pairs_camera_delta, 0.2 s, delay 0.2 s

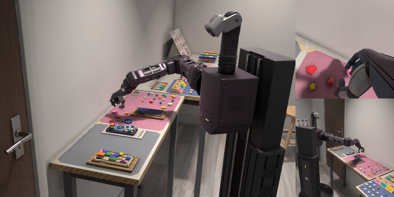R -161 50 1674, -3 94 34, -80 -22 55, 15, tips 14 20 90, 14 59 91, 6 36 62, -8 34 55, -18 33 50. Base. Camera 1500, 3 -94 -34

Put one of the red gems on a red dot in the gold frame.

position x=-1 y=+37 z=+15 grip=-1 thumb thumb_x=+0 thumb_y=+0 thumb_z=+0 index index_x=+0 index_y=+0 index_z=+0 middle middle_x=+0 middle_y=+0 middle_z=-1 ring ring_x=+0 ring_y=+0 ring_z=-1 little little_x=+0 little_y=+0 little_z=-1
